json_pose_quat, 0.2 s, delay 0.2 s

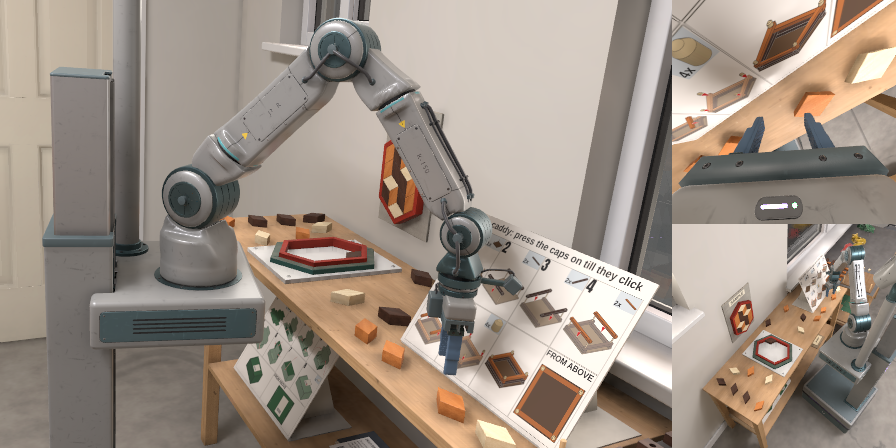R 452 -302 71, 1 1 -100, -29 -96 -1, 57. Base. Camera -51 -1260 585, 28 92 -27, 96 -26 9
{"arm": {"position": [0.452, -0.302, 0.071], "rotation": [0.006, -0.990, 0.144, -0.002], "gripper": 0.057}, "base": [0.000, 0.000, 0.000]}

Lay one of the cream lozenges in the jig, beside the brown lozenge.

{"arm": {"position": [0.467, -0.406, 0.070], "rotation": [0.002, -0.963, 0.269, -0.002]}}
